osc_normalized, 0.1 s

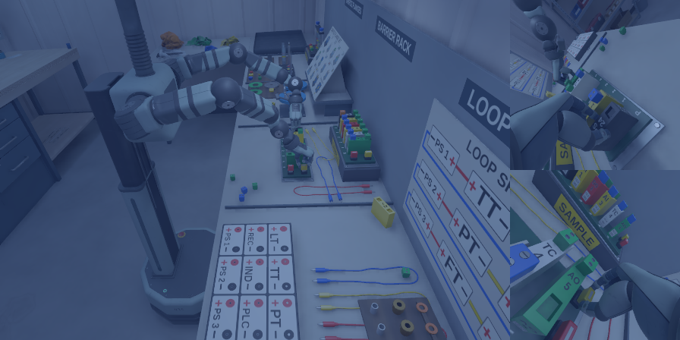R 621 -53 56, 0 -1 -100, 100 -1 0, 11, tips 12 21 104, 13 53 105, 6 38 52, -8 35 48. L 592 200 82, 1 1 -100, 1 100 1, 8, tips 13 -24 104, 13 -52 105, 6 -37 52, -8 -36 47. Base. Camera 508 -1075 796, -7 80 -59, 100 4 -7

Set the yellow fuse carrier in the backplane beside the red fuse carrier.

[0.000, 0.000, 0.000, 0.000, 0.000, 0.000, 1.00, 0.000, 0.000, 0.000, 0.000, 0.000, 0.000, 0.000, 0.000, 0.000, 0.000, 0.000, 0.000, 0.000, 0.000, 0.000, 0.000, 0.000, 0.000, 1.00, 0.000, 0.000, 0.000, 0.000, 0.000, 0.000, 0.000, 0.000, 0.000, 0.000, 0.000, 0.000, 0.000, 0.000, 0.000]
